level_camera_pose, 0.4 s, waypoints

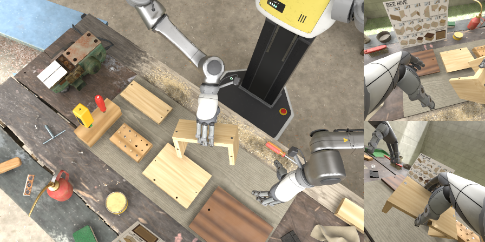R 127 1051 411, 15 93 -34, -31 -29 -91, 84, tips 10 -2 135, 25 98 136, 6 99 135, -12 99 131. L 291 1015 241, -19 85 50, 49 -36 80, 103, tips 9 9 133, 25 -111 135, 7 -111 135, -11 -111 132. Base. Camera 2055, 2 92 40, 100 -2 0
R532763353515593466469471409084t500500500i500500500m500500500r500500500 L573754310481585550549464580103t500500500i500500500m500500500r500500500 B500500500

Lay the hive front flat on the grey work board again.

R530758354530582450485453413069t500547497i499473498m500484498r500492500 L568748312468570564537447576104
